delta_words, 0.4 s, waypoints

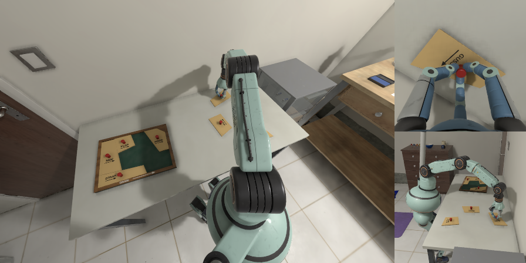R 176 656 747, 0 100 1, -74 0 -67, 10, tips 0 -12 146, 12 8 146, -11 6 146. Base. Camera 680, 0 83 55, 100 0 0

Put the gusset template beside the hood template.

R left 13 up 36 near 11 cw 3 close 3t500519489i476485483m524487483
